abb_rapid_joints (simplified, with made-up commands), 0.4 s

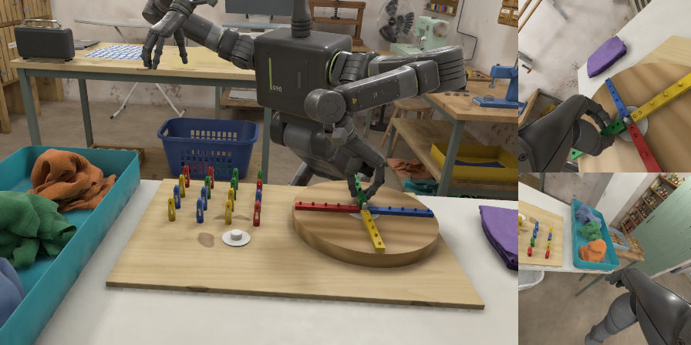R joints 135 53 -89 121 -90 91 -112, 438 -186 273, 0 0 -100, 100 0 0, 96, tips 15 -12 123, 21 106 124, 4 106 125, -13 107 122, -28 104 102. L joints 127 59 -127 99 93 -113 160, 417 436 72, -4 -2 -100, 62 -79 -1, 13, tips 15 -30 125, 24 -58 125, 6 -58 126, -10 -43 56, -22 -42 51. Torso joints 187. Base. Camera 1253 773 510, -72 -55 -42, -62 78 4
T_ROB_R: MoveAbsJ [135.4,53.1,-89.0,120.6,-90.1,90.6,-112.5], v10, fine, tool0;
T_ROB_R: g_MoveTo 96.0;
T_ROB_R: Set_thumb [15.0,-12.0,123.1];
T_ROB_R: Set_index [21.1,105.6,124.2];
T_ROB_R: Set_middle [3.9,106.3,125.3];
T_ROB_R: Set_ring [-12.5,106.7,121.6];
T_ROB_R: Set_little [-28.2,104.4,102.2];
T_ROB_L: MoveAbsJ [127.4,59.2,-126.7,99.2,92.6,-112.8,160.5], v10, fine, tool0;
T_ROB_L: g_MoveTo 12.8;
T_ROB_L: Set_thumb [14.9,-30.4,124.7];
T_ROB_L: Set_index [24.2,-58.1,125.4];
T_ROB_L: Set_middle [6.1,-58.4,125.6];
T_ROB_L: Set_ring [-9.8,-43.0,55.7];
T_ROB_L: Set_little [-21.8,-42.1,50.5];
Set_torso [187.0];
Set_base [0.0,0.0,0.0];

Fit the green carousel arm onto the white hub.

T_ROB_L: MoveAbsJ [126.1,59.2,-126.8,99.2,92.0,-111.6,160.9], v30, fine, tool0;
T_ROB_L: g_MoveTo 0.6;
T_ROB_L: Set_thumb [17.4,-49.4,118.7];
T_ROB_L: Set_index [22.5,-49.2,121.9];
T_ROB_L: Set_middle [5.5,-49.1,121.5];
T_ROB_L: Set_ring [-9.9,-43.3,55.5];
T_ROB_L: Set_little [-21.2,-41.3,50.9];
